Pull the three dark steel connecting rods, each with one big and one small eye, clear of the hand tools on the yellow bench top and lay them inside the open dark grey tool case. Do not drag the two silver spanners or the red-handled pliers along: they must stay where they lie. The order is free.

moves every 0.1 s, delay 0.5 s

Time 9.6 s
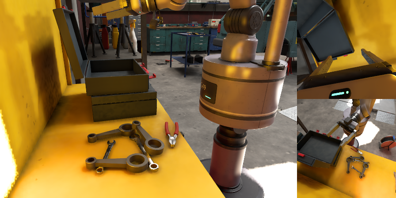C521 R455499449404522515482488402110e567424464

hold
R499502499
R498509496497499497500
R496522491493498493500
R495538486489497488500
R495553480485497483500
R499564476482497478500
R507573473479499473500
R516578472476501469500
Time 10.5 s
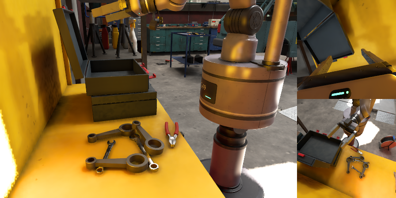C521 R455502447404525513482485403110e567424463

R525578472475504466500
R535574474476506463500
R543567475478508461500
R547556477480509462500
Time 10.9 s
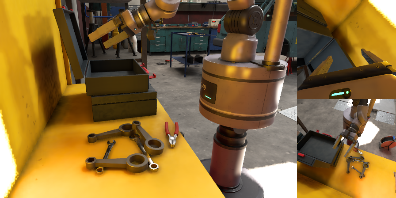C521 R453526438414551501479468408110e558429460

R547545482484510463500
R545533486487509466500
R540523490490508471500
R533515493493506476500
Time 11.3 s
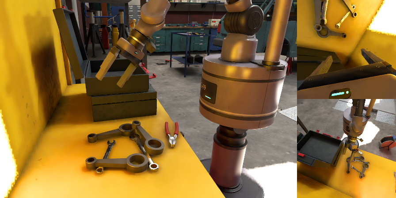C521 R465559426448584483451455426110e546437457

R523509495495504482500
R513505497497502490500
R506502499
hold
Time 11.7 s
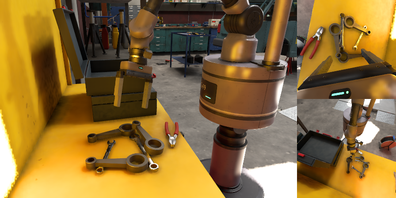C521 R485577419491594468421473444110e535447456

R500500500500500499500
hold
R500501499500500500460
R502506496500500500460
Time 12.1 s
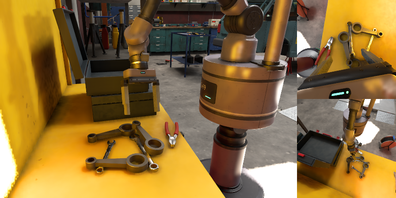C521 R493581417508592463414488450110e531452457

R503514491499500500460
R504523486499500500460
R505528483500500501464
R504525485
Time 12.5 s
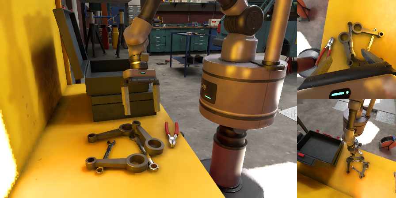C521 R493581417509592463414488450110e530452457

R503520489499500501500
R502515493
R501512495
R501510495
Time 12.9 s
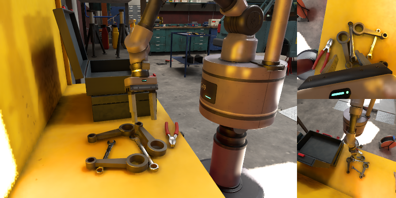C521 R495589412509592462414488450055e528457454

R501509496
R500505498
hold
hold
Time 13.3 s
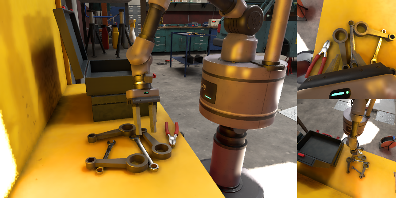C521 R496597408509592462414487450048e526464449

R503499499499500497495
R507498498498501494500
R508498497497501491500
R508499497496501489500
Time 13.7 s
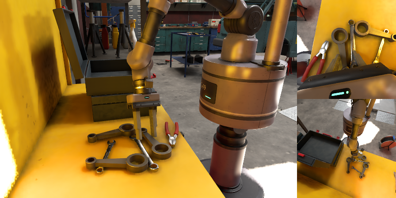C521 R497600406509592462414487450048e525467448

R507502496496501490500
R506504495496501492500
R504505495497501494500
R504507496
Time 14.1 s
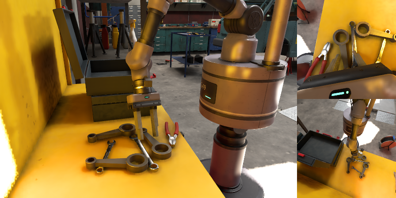C521 R498600406512591460413490451048e524467448

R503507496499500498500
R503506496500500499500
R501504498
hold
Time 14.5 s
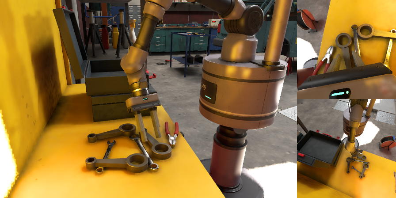C521 R501600404525586455412501453043e521472449

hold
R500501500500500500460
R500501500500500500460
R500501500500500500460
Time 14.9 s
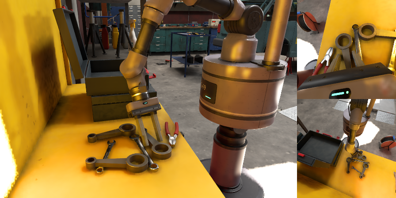C521 R502603402527585454412503453043e520476448

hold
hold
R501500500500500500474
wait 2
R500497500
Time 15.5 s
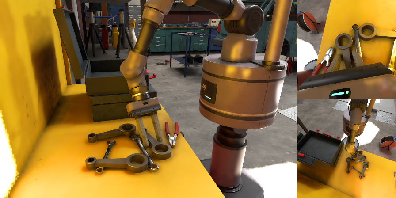C521 R502603402527585454412502453043e520476448

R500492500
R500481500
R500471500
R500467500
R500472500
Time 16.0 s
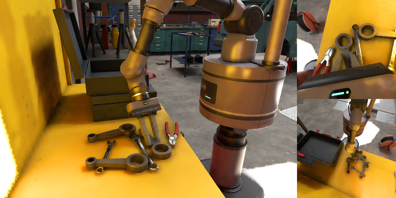C521 R502603402526585454412502453025e520476448

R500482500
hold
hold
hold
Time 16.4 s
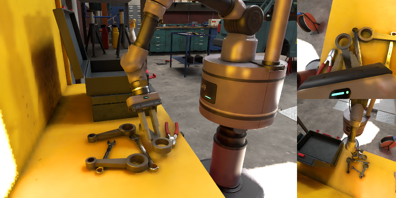C521 R503596402526585454412502453025e523470449

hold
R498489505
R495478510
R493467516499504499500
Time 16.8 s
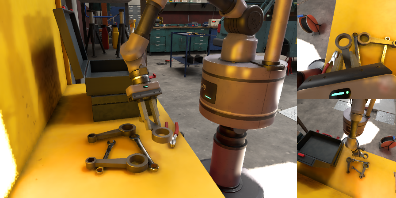C521 R503588402526585454412502453025e525464450

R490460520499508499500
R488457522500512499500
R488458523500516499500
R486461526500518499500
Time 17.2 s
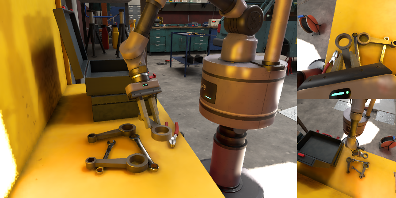C521 R502586404526585454412502453025e525463451

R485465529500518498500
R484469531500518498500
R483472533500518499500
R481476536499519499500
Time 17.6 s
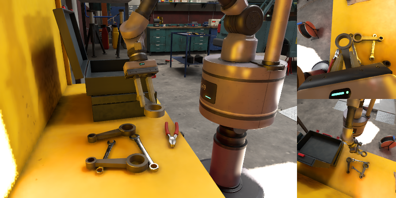C521 R497569412519585450406502467025e531451459

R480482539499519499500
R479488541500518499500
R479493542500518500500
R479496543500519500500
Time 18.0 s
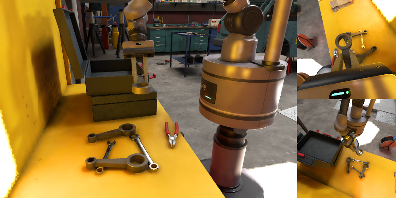C521 R492556423508584447400503491025e539440469

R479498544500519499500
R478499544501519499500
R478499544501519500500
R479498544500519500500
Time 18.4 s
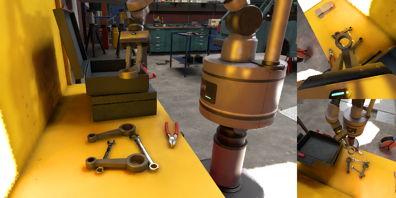C521 R482548442492584446403505522025e544435478

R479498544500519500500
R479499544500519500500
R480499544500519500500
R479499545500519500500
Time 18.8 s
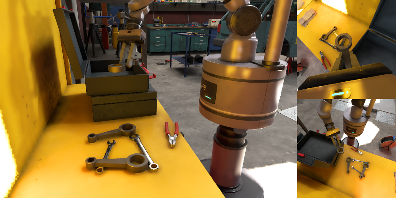C521 R474548459480584450411506546025e545435485

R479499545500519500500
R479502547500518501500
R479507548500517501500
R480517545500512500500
